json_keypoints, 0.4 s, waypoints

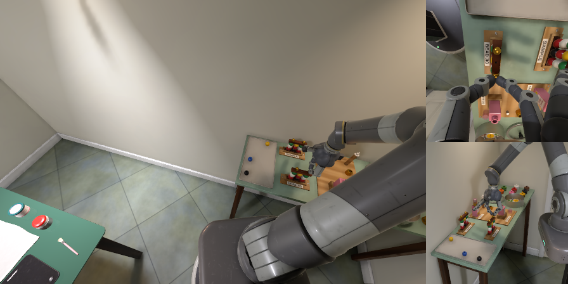R 398 -382 151, 4 -1 -100, 92 -39 4, 0, tips 0 -15 176, 30 121 160, 0 7 178, -30 125 156. Base. Camera 16 149 895, 62 -6 -78, -10 -100 0
{"arm": {"points": [393.2, -380.0, 270.8, 388.5, -377.8, 150.5, 406.9, -385.6, 151.3], "thumb": [0.0, -15.4, 175.8], "index": [30.3, 121.4, 160.0], "middle": [0.0, 7.2, 178.0], "ring": [-30.3, 125.1, 156.4]}, "base": [0.0, 0.0, 0.000]}

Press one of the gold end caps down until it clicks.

{"arm": {"points": [393.2, -380.1, 265.0, 388.5, -377.9, 144.7, 406.9, -385.7, 145.5], "thumb": [0.0, -8.3, 174.1], "index": [30.3, 124.4, 158.0], "middle": [0.0, -0.3, 175.4], "ring": [-30.3, 123.1, 158.4]}, "base": [-0.1, 0.0, 0.000]}
